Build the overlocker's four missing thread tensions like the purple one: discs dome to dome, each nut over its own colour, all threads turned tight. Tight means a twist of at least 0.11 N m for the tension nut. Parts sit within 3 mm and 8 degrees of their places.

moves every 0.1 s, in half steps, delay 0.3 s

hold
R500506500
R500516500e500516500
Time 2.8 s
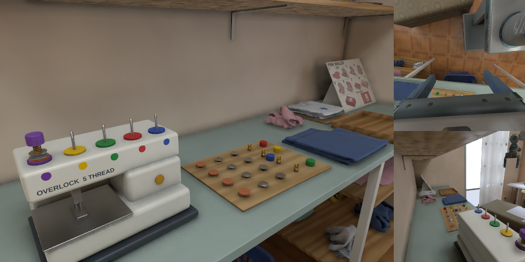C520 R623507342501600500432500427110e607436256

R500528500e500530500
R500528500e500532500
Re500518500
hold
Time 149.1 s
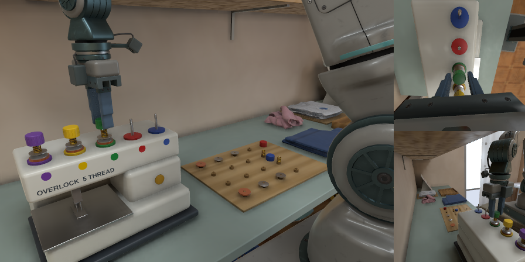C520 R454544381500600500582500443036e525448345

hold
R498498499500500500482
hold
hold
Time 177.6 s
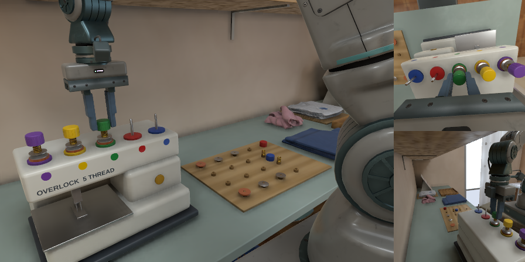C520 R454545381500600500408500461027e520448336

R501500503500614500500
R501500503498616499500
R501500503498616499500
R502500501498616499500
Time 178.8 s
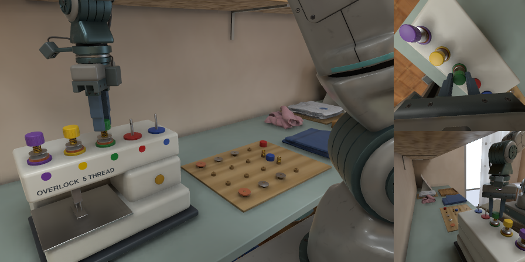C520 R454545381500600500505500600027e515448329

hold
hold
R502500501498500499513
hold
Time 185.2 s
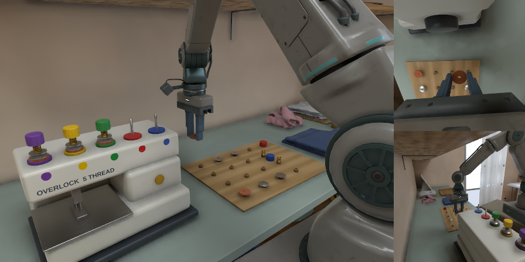C520 R500567430500600500438500579032e519457360

R476414436
R472414436
R466416436
R452428436
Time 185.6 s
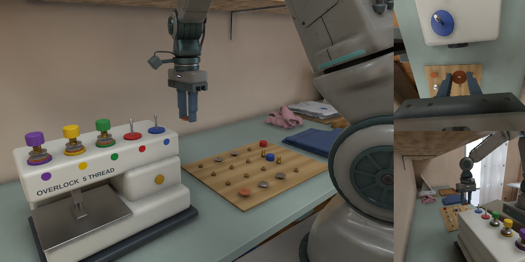C520 R496551419500600500438500579032e524450349

R439440437
R426460437
R417478437
R420492443
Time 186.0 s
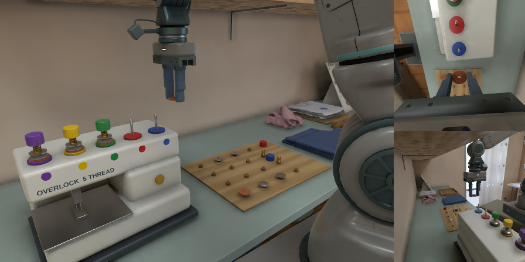C520 R487534404500600500438500579032e532443336

R431496455
R451498468
R467498480
R484500491
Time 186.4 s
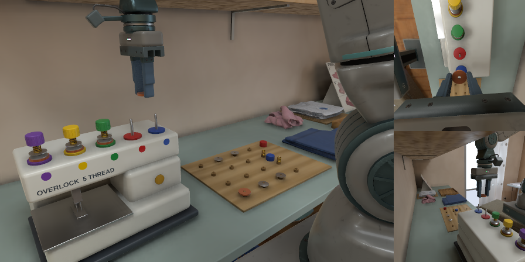C520 R473531394500600500438500579032e530443333

hold
R500500500
hold
hold
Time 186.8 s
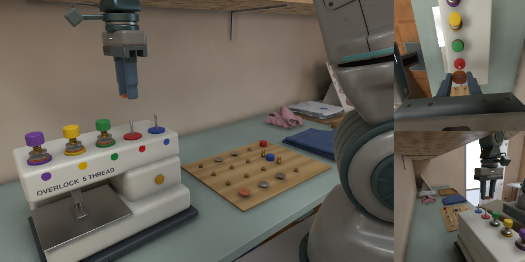C520 R467531390500600500438500579032e527444332

R500532500
R499560502
R499566502
R499546502
R501532498
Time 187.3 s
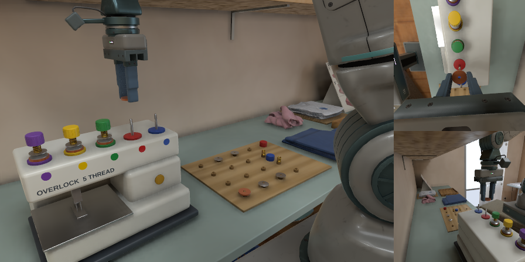C520 R467535390500600500438500579032e526444332

R500522500
R500514500
hold
hold
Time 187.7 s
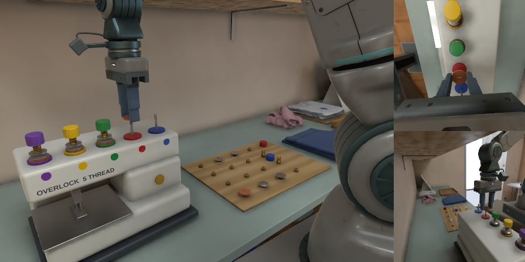C520 R466544390500600500438500579032e522446334

hold
hold
R502526501
R501548503
R499548502
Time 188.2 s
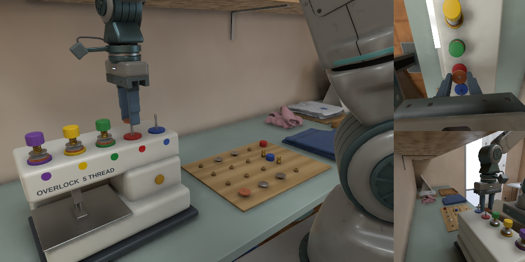C520 R466545390500600500438500579032e522446334

R499528502
R502508501
hold
hold
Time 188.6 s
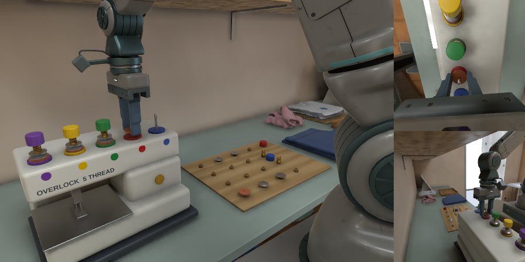C520 R466552390500600500438500579032e519448336

R500500500
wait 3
R500500500500500500511
hold
hold
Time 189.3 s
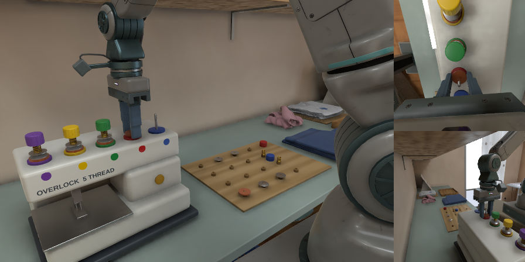C520 R466553390500600500438500579032e519448336

hold
R500494500
R500482500
R500464500
R502442501
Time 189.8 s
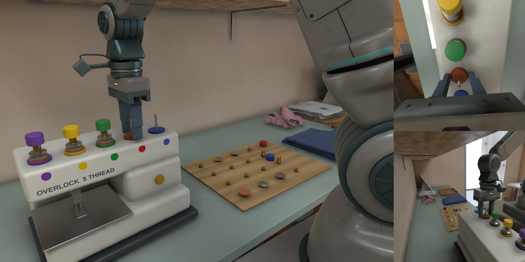C520 R466553390500600500438500579043e519448336

R512428508
R537424524
R565440541
R582462556
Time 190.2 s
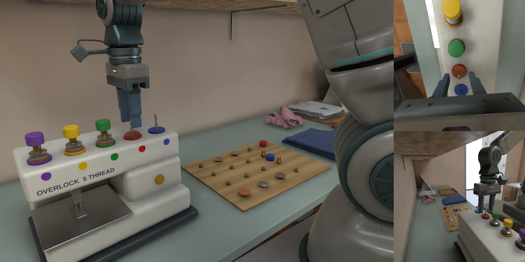C520 R466544390500600500438500579043e521447335

R588488563
R588512567
R581534568
R568556569
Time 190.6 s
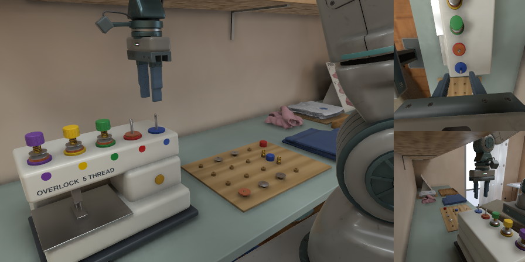C520 R482534401500600500438500579043e531443335

R556572570
R547578570
R544580571
R541580569
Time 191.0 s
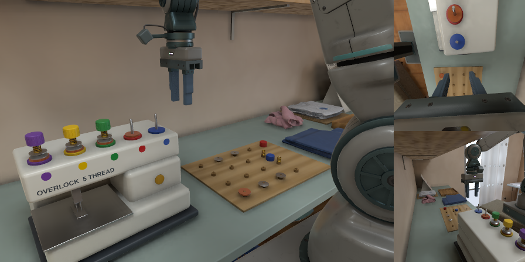C520 R496544414500600499438500579043e529446343

R541582569
R539580569
R540580571
R540580571
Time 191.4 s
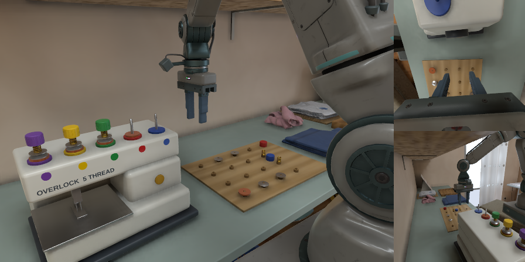C520 R504558427500600499438501579043e525451353

R540582571
R539580569502500501500
R538576566
R532568559
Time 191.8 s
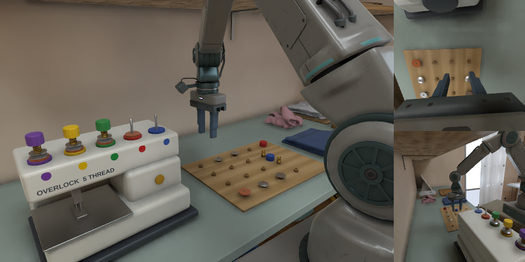C520 R512574441500600499438501579043e522462369

R527554547
R520538533
R512522521
R505510509
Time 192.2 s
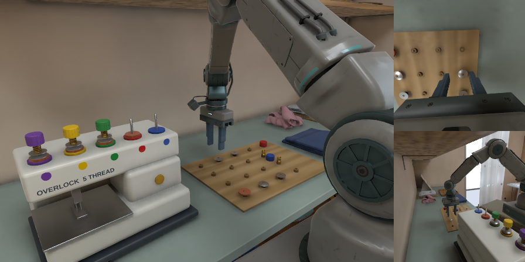C520 R520590455500600499438500579043e523477386

hold
hold
R500500500
R500502500
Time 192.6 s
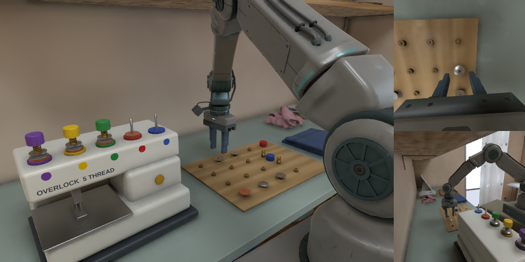C520 R521593457500600500438500579043e524480388

R500522500
R500546500
R500550500
R500532500
R501512498
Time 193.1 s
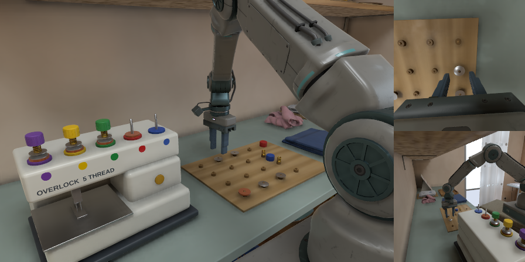C520 R521594457500600500438500579043e524480389

hold
hold
R500500500500500500477
hold
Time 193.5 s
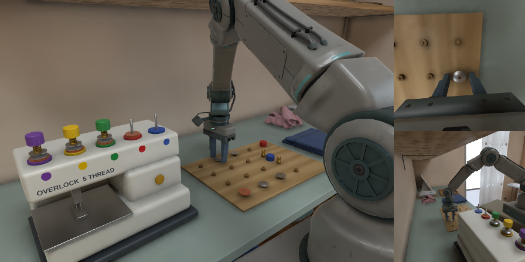C520 R521602457500600500438500579043e523485391

hold
hold
hold
hold
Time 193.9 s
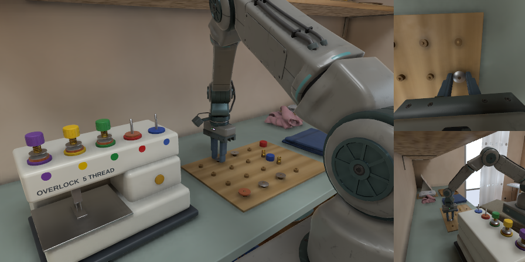C520 R521602457500600500438500579029e523485391

R500490500
R500478500
R496456494
R490440482
R477420463
R468410446
R460406433
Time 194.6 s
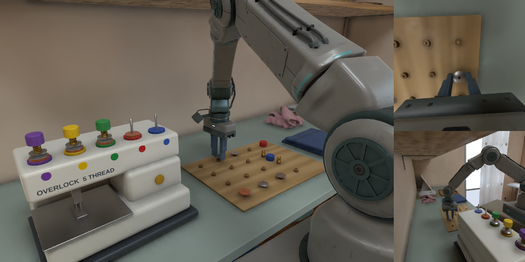C520 R521598457500600500438500579029e524482390

R460410429
R457414425
R457414425
R458414423
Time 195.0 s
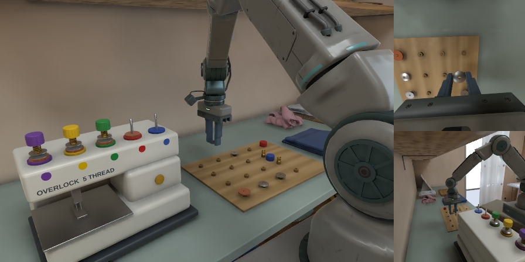C520 R515581447500600501438499579029e522468377

R458416423
R456418423
R454418424
R454418424
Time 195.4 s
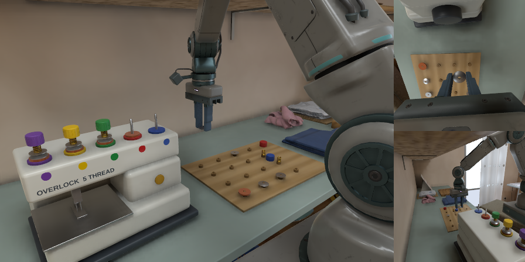C520 R506561430500600500438499579029e524453356

R451418425
R441424427
R430436428
R418458429
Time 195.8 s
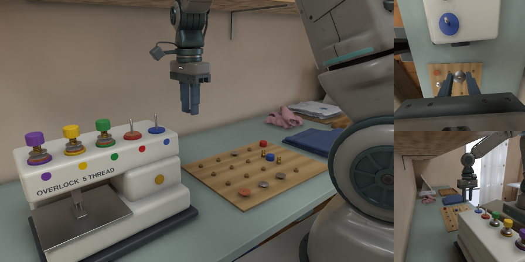C520 R497546417500600501438499579029e528447345

R409478430
R414494438
R427500449
R448502465
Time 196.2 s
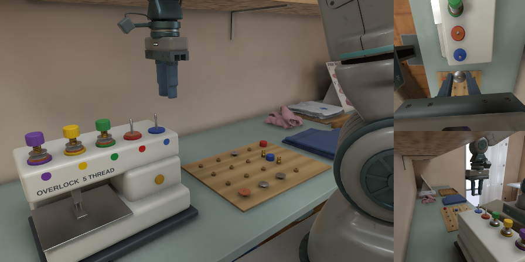C520 R482533400500600500438500579029e531443334

R464502477
R481502489
hold
hold
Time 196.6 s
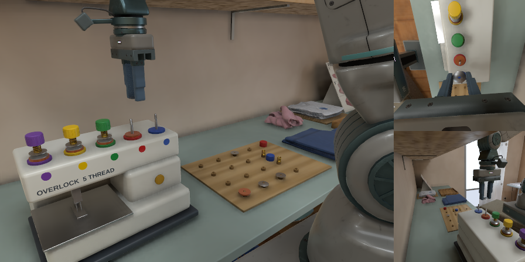C520 R469533391500600500438500579029e528444333

hold
hold
R500524500
R499546502
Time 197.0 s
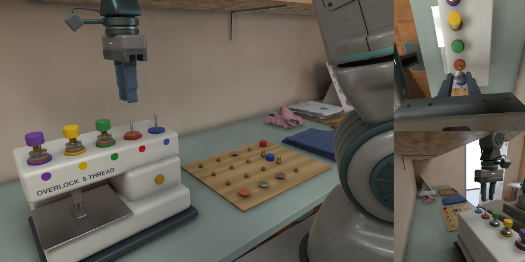C520 R466533390500600500438500579029e526444332

R497554501
R497542501
R501532498
R502524501
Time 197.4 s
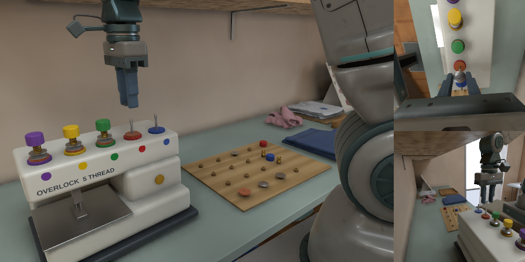C520 R467537390500600500438500579029e525445333

R500514500
hold
hold
hold
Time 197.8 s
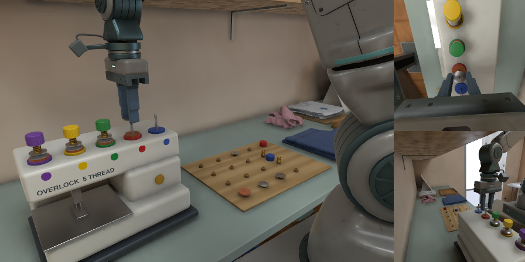C520 R466545390500600500438500579029e522446335

hold
R502522501
R502540501
R500540500
R500524500
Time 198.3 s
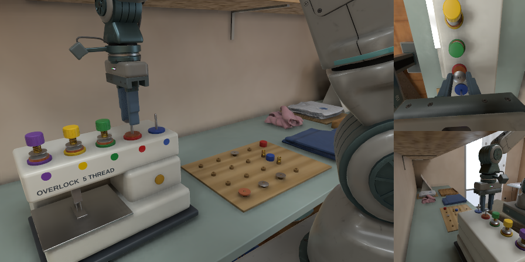C520 R466545390500600500438500579029e522446335

hold
hold
R499502502500500500511
hold
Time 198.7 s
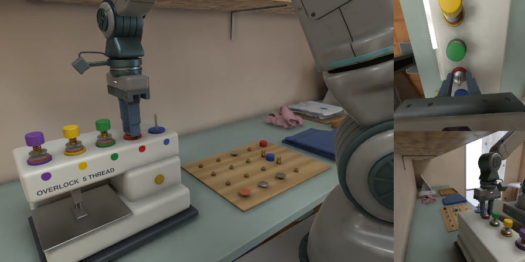C520 R466552390500600500438500579029e519448336

hold
hold
R502496501
R502484501
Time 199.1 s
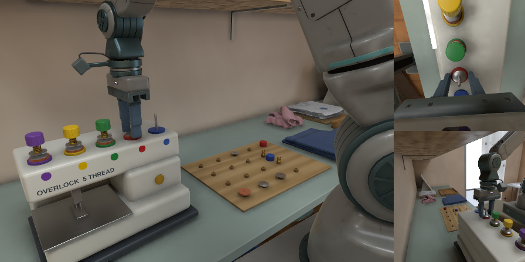C520 R466552390500600500438500579040e519448336

R500468500
R501446498
R508430502498500499503
R536428517
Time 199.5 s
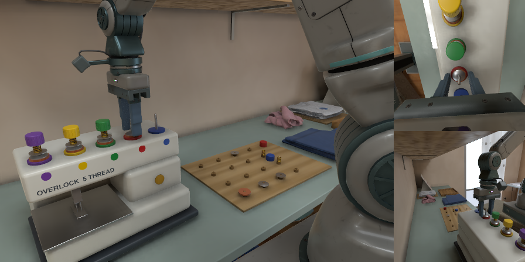C520 R466549390500600500438500579040e521447336

R569440532500500500500
R593462543
R601482544
R603508545
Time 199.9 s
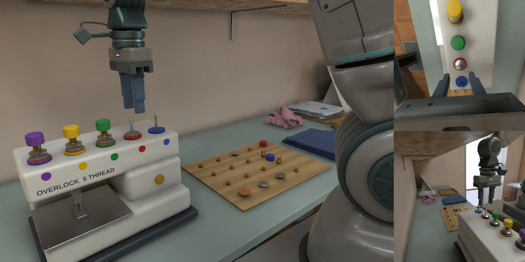C520 R471537392500600500438500579043e526445334

R602526542
R596544540
R591556537
R588566534
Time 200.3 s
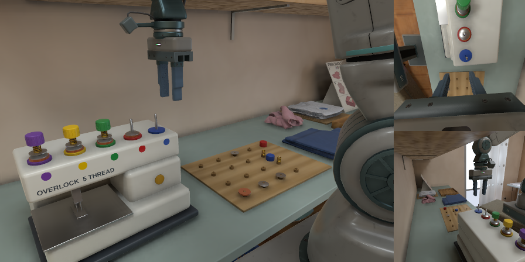C520 R493536402500600500438500579043e537442334

R586570533
R584570532
R584570532
R585570530
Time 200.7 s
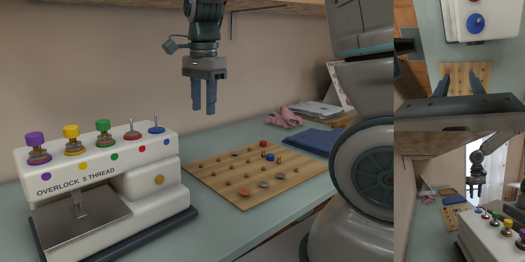C520 R511548409500600500438500579043e537443339

R586570529
R585570526
R585572526
R585572526
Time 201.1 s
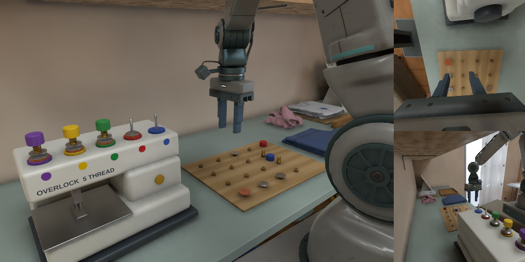C520 R529563415500600499438500579043e536446349

R587570527
R587570527
R585568526503500499500
R576562522
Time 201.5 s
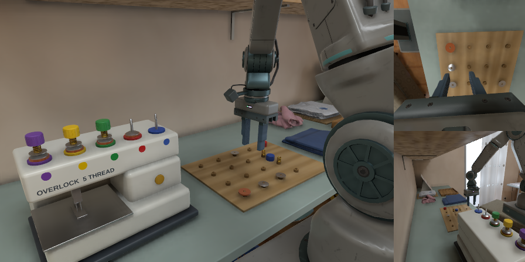C520 R544576419500600499438500579043e537450359

R562552518
R547538513
R531524510
R515512505
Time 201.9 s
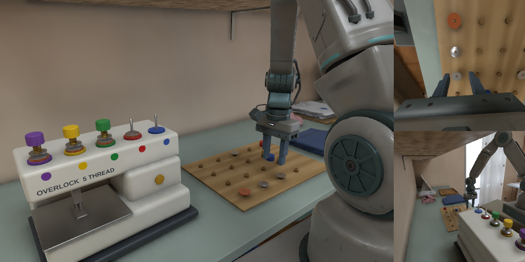C520 R560589424500600500438500579043e543458373

hold
R500500500
hold
hold
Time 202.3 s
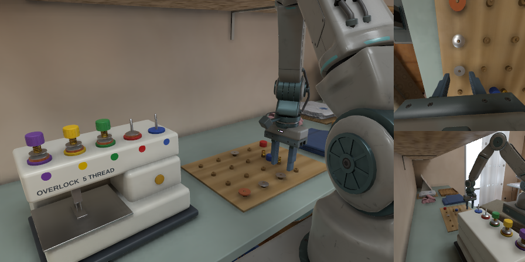C520 R565593426500600500438500579043e547462379

R498524499
R499546497
R499546497
R500526500
R500510500
